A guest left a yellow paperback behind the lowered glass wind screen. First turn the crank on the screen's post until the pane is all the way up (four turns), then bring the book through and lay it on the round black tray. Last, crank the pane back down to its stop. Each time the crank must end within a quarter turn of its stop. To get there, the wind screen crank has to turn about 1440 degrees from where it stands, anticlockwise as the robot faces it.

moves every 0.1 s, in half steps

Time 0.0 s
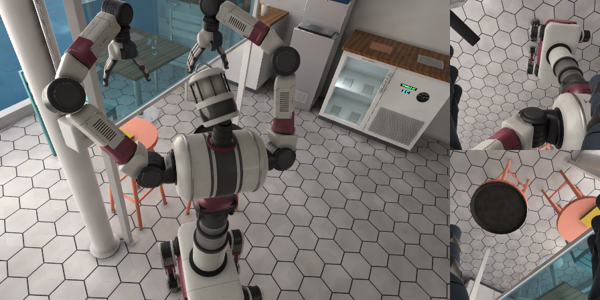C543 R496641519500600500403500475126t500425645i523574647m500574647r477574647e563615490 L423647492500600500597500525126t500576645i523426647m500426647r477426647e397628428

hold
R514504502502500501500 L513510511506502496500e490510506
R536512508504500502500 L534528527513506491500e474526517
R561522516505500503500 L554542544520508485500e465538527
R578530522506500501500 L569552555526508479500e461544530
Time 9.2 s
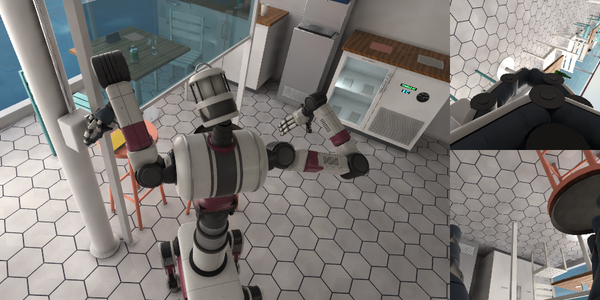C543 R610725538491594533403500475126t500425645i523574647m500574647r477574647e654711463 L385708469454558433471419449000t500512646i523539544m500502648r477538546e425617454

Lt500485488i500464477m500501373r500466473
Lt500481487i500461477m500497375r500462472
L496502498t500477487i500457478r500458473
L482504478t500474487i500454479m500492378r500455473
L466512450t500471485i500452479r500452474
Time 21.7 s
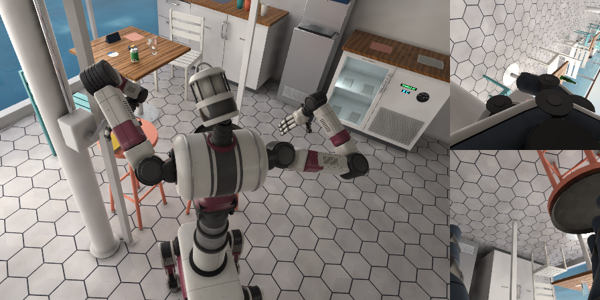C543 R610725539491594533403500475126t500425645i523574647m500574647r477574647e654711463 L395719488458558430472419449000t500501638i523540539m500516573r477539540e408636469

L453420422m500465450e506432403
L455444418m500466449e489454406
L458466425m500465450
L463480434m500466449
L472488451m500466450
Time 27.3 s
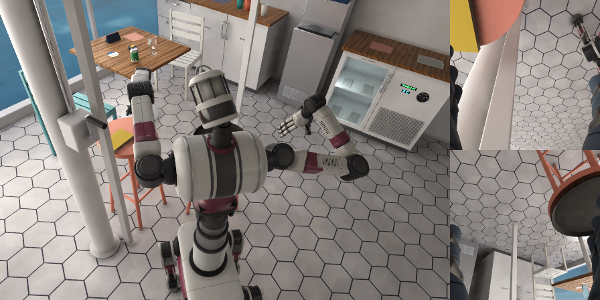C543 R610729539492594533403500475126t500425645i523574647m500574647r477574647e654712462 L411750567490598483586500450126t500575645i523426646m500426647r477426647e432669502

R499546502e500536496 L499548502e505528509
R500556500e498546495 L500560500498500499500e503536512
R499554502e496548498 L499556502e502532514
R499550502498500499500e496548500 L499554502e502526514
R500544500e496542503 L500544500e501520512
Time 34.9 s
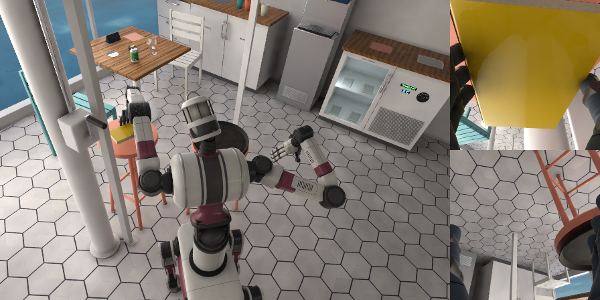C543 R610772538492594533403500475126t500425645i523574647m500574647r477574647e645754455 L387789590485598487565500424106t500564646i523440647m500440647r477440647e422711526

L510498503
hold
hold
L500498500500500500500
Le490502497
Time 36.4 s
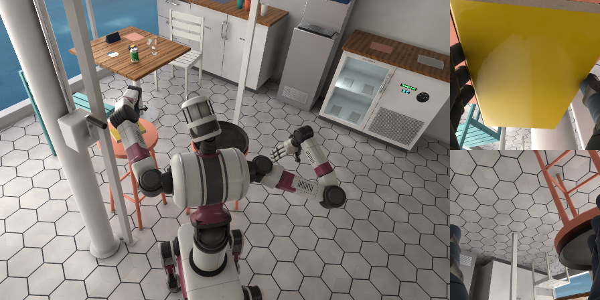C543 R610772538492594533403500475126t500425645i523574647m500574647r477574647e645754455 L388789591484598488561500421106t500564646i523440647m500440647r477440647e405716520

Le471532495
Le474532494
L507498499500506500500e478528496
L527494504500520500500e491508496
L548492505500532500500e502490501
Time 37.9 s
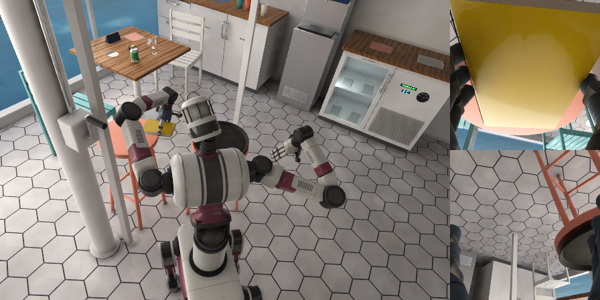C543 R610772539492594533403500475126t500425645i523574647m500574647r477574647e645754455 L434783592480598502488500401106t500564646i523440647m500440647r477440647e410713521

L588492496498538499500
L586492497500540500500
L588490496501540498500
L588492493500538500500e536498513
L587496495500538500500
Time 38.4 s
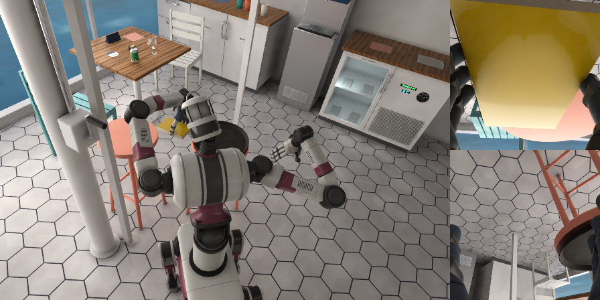C543 R610772539492594533403500475126t500425645i523574647m500574647r477574647e645754455 L460781591482598509451499413106t500564646i523440647m500440647r477440647e419711525

L587496495502540501500
L588494496504540502500
L588494496504538502500e543500512
L588498498502538501500
L586500497503538499500
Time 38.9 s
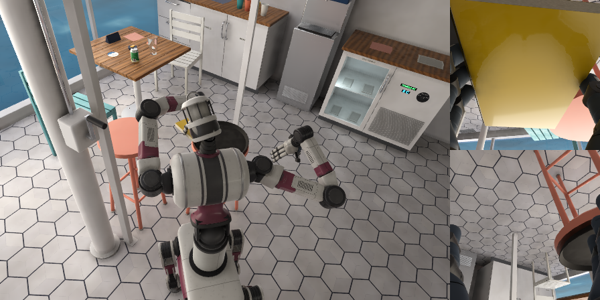C543 R610772539492594533403501475126t500425645i523574647m500574647r477574647e645754455 L483781590486598517423500436106t500564646i523440647m500440647r477440647e431712528

L586498497503538499500
L588500498502538501500e551510509
L587504499504540502500e552516512
L586510501504540502500
L584514500503538499500
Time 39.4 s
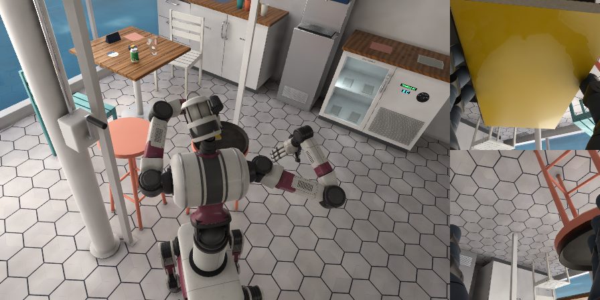C543 R610772539492594533403501475126t500425645i523574647m500574647r477574647e645754455 L506782590493597523406500467106t500564646i523440647m500440647r477440647e445714531

L581524501503538499500
L570540502504540502500e541542511
L556556503504540502500e528552511
L534566503504538500500e508548511
L515564501504534500500e494538508
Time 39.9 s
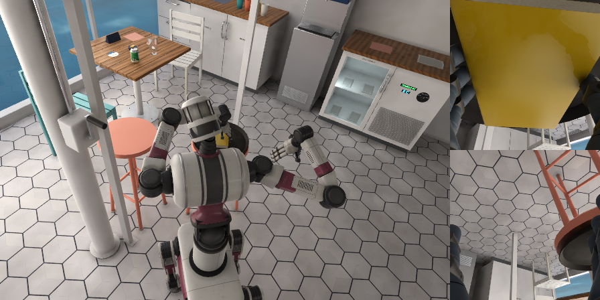C543 R610772539492594533403500475126t500425645i523574647m500574647r477574647e645754455 L521796591500596526400500502106t500564646i523440647m500440647r477440647e454724533

L503554499503520499500
L500540500
L500524500500500500500
L500512500
hold
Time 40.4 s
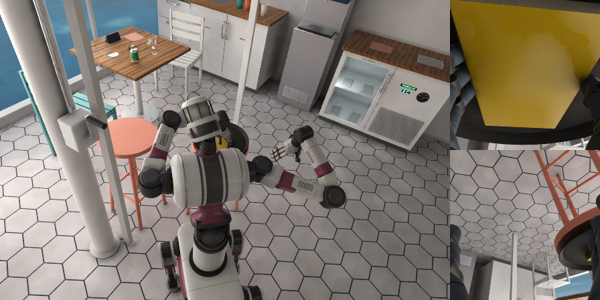C543 R610772538492594533403500475126t500425645i523574647m500574647r477574647e645754455 L521803591502596527400500508106t500564646i523440647m500440647r477440647e454729534

hold
L500506500t500483502i500510501m500508501r500510501
Lt500496501i500502501m500502501r500502501
Lt500501500i500499500m500499500r500499500
Lt500502500i500497500m500497500r500497500
Lt500503500i500497500m500497500r500497500
Lt500504500i500494500m500495500r500495500
Lt500509500i500489500m500491500r500492500
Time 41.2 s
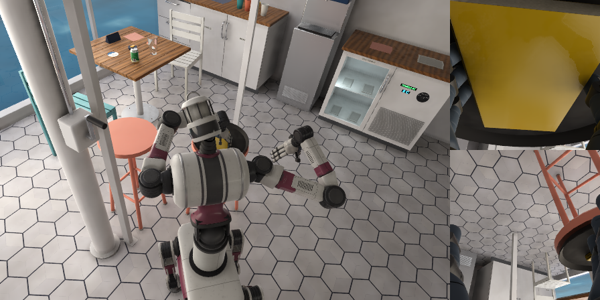C543 R610772539492594533403500475126t500425645i523574647m500574647r477574647e645754455 L521804591502596527400500508115t500568645i523436647m500436647r477435647e454730534

Lt500507500i500494501m500492500r500492500
Lt500504500i500494500
Li500498500m500498500
L498492499i500499500
L498470495
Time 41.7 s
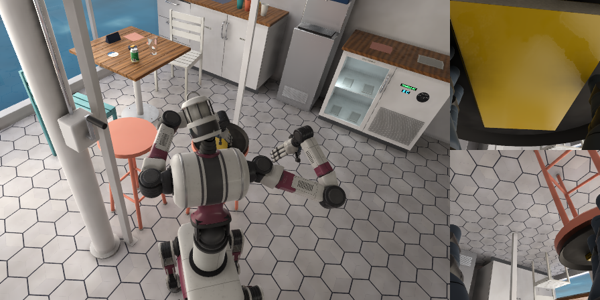C543 R610772539492594533403500475126t500425645i523574647m500574647r477574647e645754455 L521803591502596527400500508126t500575645i523427647m500427647r477427647e454729534

L493444488
L482422478498496504500e477452491
L466414470495492506500e470448488
L450424461491488509500e460448485
L435440451490484511500e454450485
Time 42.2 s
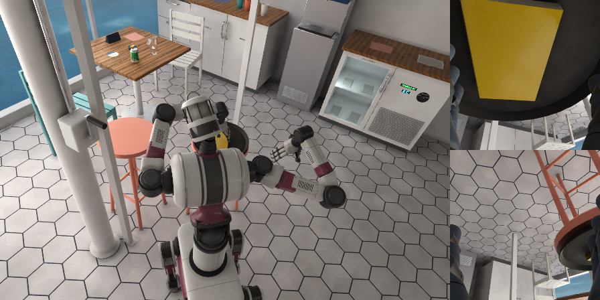C543 R610772538492594533403500475126t500425645i523574647m500574647r477574647e645754455 L514785584497597524400497503126t500575645i523427647m500427647r477427647e447717532

L425460444489482513500e446456483
L419472441489482513500e442462481
L417482438489484515500e443468479
L417490438487484514500e445476480
L423496443488482512500e451480481
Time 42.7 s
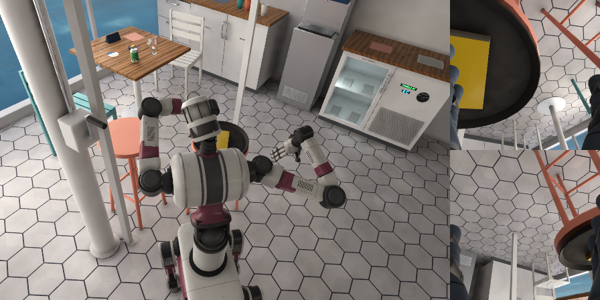C543 R610772538492594533403500475126t500425645i523574647m500574647r477574647e645754455 L493778569484598515402485489126t500575645i523427647m500427647r477427647e432707527

L432500452489482513500e461484484
L446502461489482515500e478490490
L461502470489484513500
L481502484
hold
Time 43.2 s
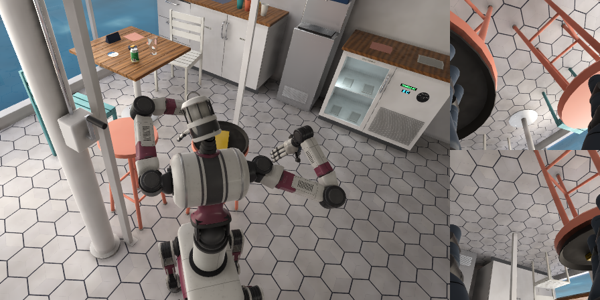C543 R610772539492594533403500475126t500425645i523574647m500574647r477574647e645754455 L481778559473596505406475478126t500575645i523427647m500427647r477427647e426705524

hold
hold
R500498500 L500498500
R501490498502500501500e503490495 L500488500e516466485
R501478498e506474492 L501474498502500501500e531432468
R503464495504500502500e511458492 L502458496504500502500e539412455
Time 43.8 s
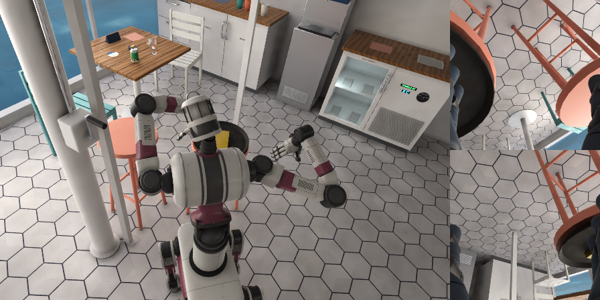C543 R610770538491594534403500475126t500425645i523574647m500574647r477574647e646752455 L481775559473596505406475477126t500575645i523427647m500427647r477427647e429698521

R500456496e515450496 L501452498e544412450
R498446499502500501500e519446502 L500444500e545412448
R501446498e519446507 L501444498e540422453
R500450500e517446506 L500450500502500501500e538432458
R500456500e515450505 L500456500e533442463
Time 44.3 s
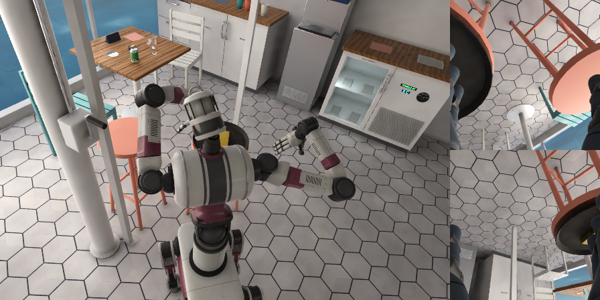C543 R610756538491593535403500475126t500425645i523574647m500574647r477574647e650738455 L481760559472596506406474477126t500575645i523427647m500427647r477427647e440676508

R500456500e513452504 L500458500e531448468
R500456500e513454506 L500458500e528452469
R500460500e512454503 L500462500e526456475
R499458502e511450505 L500458500e528454474
R499456502e509448504 L500456500e527454475
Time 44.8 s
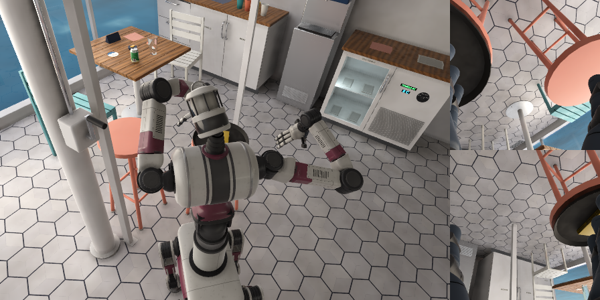C543 R610745538491593535403500475126t500425645i523574647m500574647r477574647e653725456 L481749559472596506406474477126t500575645i523427647m500427647r477427647e448663500

R500456500e509448504 L500458500499500497500e526458477
R500466500e505458503 L499468502e521466484
R499466502498500499500e505462504 L498470504e519468487
R499462502e506456505 L499464502500500500500e522464486
R500460500e505454504 L500460500e524462487
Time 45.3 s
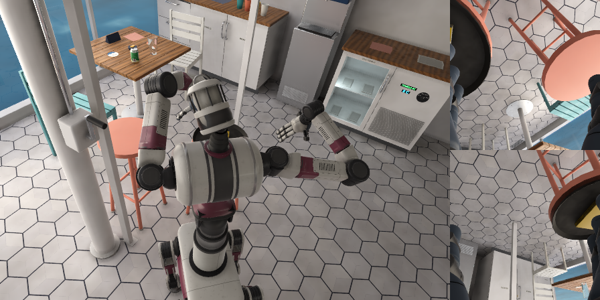C543 R610735538491593534403500475126t500425645i523574647m500574647r477574647e655713458 L481739559473596506406475477126t500575645i523427647m500427647r477427647e454654496

R500462500e504454502 L500464500e523464489
R501464503e504456502 L499468502498500499500e522466491
R501468503498500499500e503458504 L499470502e522466491
R499472502e502460501 L500474500e523466493
R499482502e501470498 L500484500e520474496
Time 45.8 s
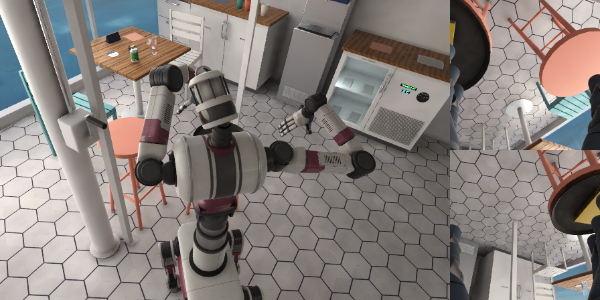C543 R610726538491594534403500475126t500425645i523574647m500574647r477574647e656702458 L481731559473596505406475477126t500575645i523427647m500427647r477427647e460644493

Le516488499
L499500502
R500500500
L500496500500500500500
hold
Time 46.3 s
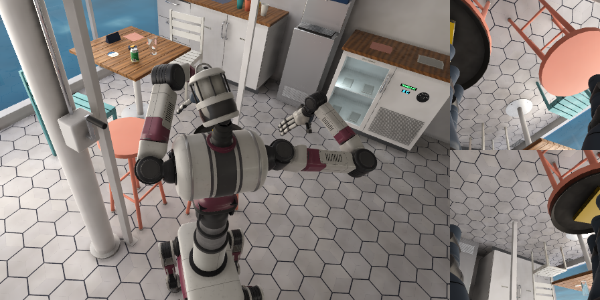C543 R610725538491594534403500475126t500425645i523574647m500574647r477574647e656701458 L481730559473596504406475477126t500575645i523427647m500427647r477427647e461643493

R500498500 L498496499497498501500
L485488490495492506500
L470476479489484513500
L455464465489480515500
L443458457489480515500
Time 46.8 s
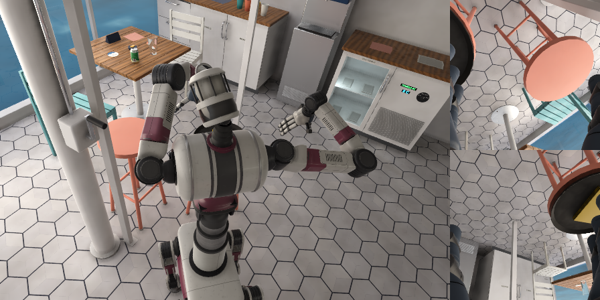C543 R610725539491594534403500475126t500425645i523574647m500574647r477574647e656701458 L475726555466594496411467470126t500575645i523427647m500427647r477427647e461641492

L431452449488480516500
L425446444488480516500
L421446442488478516500
L420446440488478516500
L420448440486480515500
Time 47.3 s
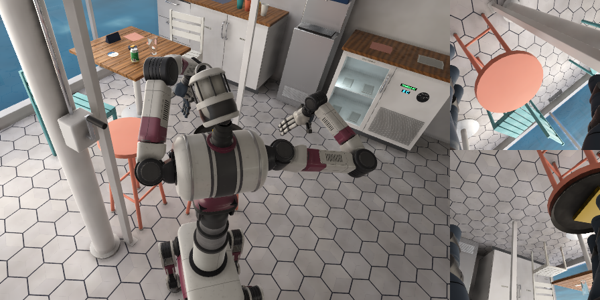C543 R610725538491594534403500475126t500425645i523574647m500574647r477574647e656700458 L455713541456587480423452459126t500575645i523427647m500427647r477427647e456631483

L421450438486480515500
L422454436486478515500
L420456435488478516500
L418458434488480516500
L420462431488480516500
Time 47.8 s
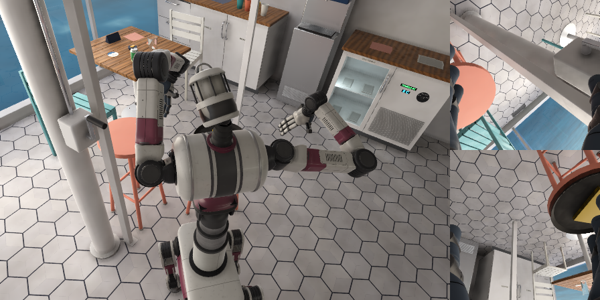C543 R610725539491594534403500475126t500425645i523574647m500574647r477574647e656700458 L434700523450578462439437452126t500575645i523427647m500427647r477427647e449623474

L421466429488480516500
L419470428488478516500e468482469
L418478425486478515500
L419486424487480514500
L421496420488480516500
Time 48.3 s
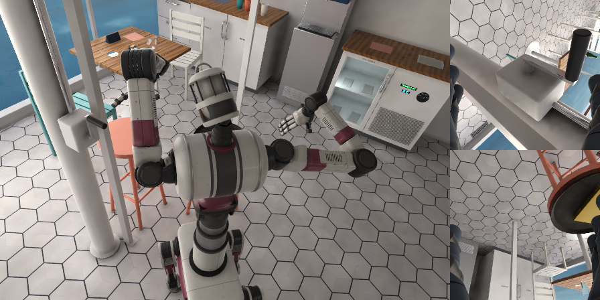C543 R610725539491594534403500475126t500425645i523574647m500574647r477574647e656700458 L413693504450566444457425449126t500575645i523427647m500427647r477427647e442618465

L424506417488480516500
L427516416489484513500
L429526417494490508500
L432538419496496505500e457494469
L440546422
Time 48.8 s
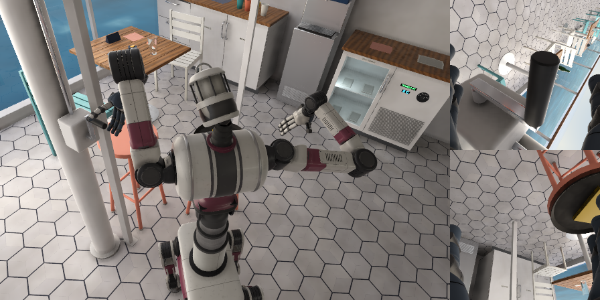C543 R610725538491594534403500475126t500425645i523574647m500574647r477574647e656700458 L394698482451557434471418451126t500575645i523427647m500427647r477427647e434616458

L449546436500500500500
L462538451
L477526469
L489516481
L495506493
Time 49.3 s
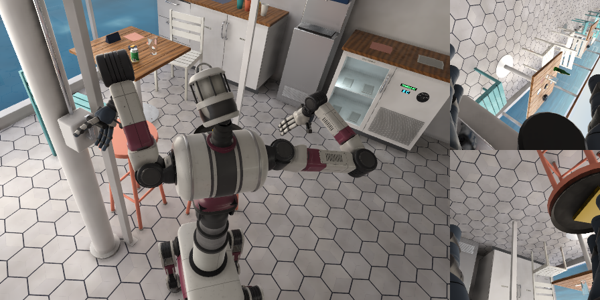C543 R610725538491594534403500475126t500425645i523574647m500574647r477574647e656700458 L385707470452557434471418451126t500575645i523427647m500427647r477427647e427617455

hold
hold
hold
Lt500492503i500504502m500504502r500504502
Lt500468510i500520507m500519507r500519507
Lt500435508i500540510m500541510r500541510
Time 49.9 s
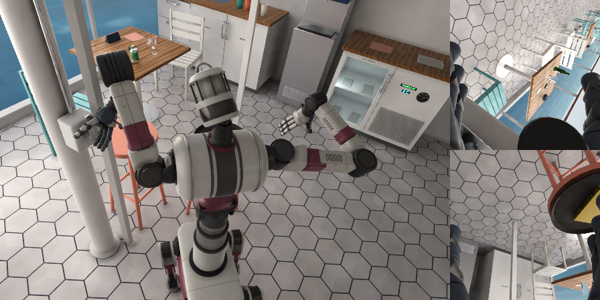C543 R610725539491594534403500475126t500425645i523574647m500574647r477574647e656700458 L385707470451557434471418451108t500562650i523436651m500436651r477436651e427617455

Lt500410494i500552507m500552507r500550508
Lt500409477i500547503m500548503r500547503
Lt500433473i500530500m500530500r500530500
Lt500466483i500506500m500506500r500508500
Lt500484491i500517495m500516497r500518495
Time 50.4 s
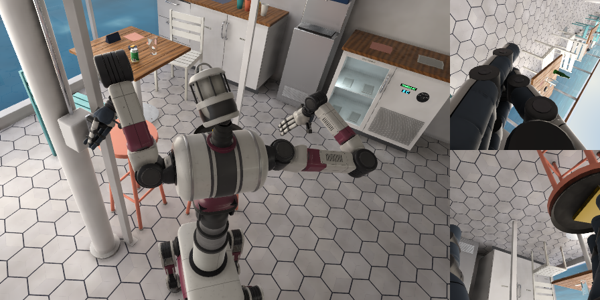C543 R610725538491594534403500475126t500425645i523574647m500574647r477574647e656700458 L385706469454558433472419449000t500486647i523485657m500474658r477485657e427617454

Lt500487490i500558457m500569455r500559457
L500506504t500496490i500560397m500571394r500561394
Lt500504489i500514375m500535368r500512372
Lt500501488i500475401m500522367r500470400
Lt500493486i500463453m500517369r500461451
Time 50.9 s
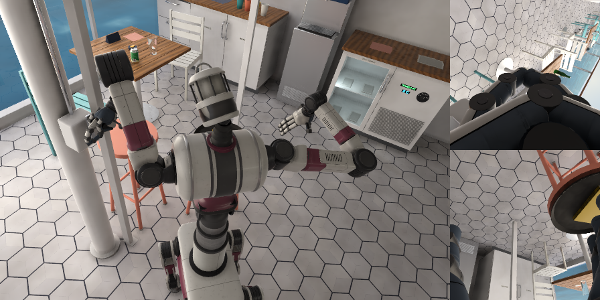C543 R610725539491594534403500475126t500425645i523574647m500574647r477574647e656700458 L385708470453557432471418451000t500508645i523539546m500499650r477538547e427617455

Lt500492489i500470476m500510371r500469472
Lt500488489i500466476m500505373r500465472
Lt500485489i500463476m500503375r500461472
L506502516t500480488i500460476m500500377r500458472
L519508540t500478489i500457477m500498378r500455473
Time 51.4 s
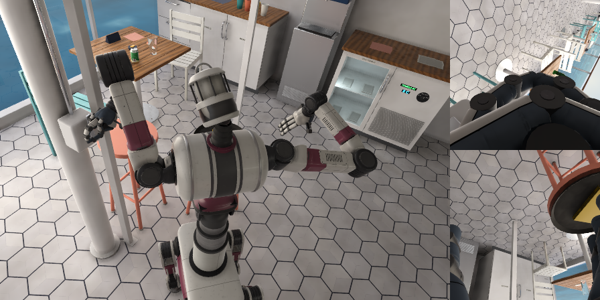C543 R610724538491594534403500475126t500425645i523574647m500574647r477574647e656700458 L386708471454557432471418451000t500515639i523539544m500507644r477538546e427618456

L534522567t500478489i500455477m500496379r500452473
L545540586i500454476r500452473e519534571
L547562587t500476489i500453476m500495379e516546583
L542584575t500475489r500448474e514558587
L530598557t500476490i500452477e510562580
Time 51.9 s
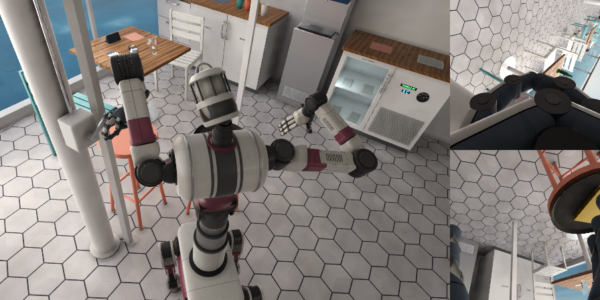C543 R610725538491594534403500475126t500425645i523574647m500574647r477574647e656700458 L397721489453556432473418450000t500515638i523539541m500507644r477538544e430627474

L519612538e504568575
L506618516t500477491e497568563
L494618495t500478492m500495379e490566553
L481616471t500479493e482558538
L470604452e476550526
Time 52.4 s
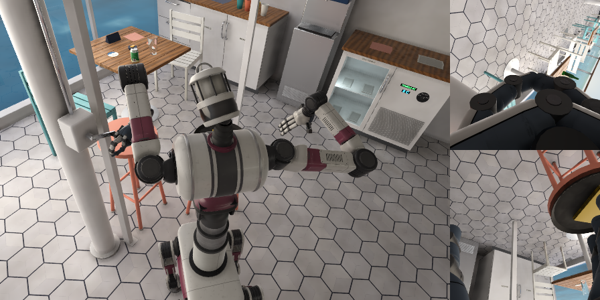C543 R610725539491594534403500475126t500425645i523574647m500574647r477574647e656700458 L397748490453555431475416451000t500516639i523540540m500507644r477538544e429645491

L459592432t500479493e467542513
L451574417
L444550404
L439530395
L437500395
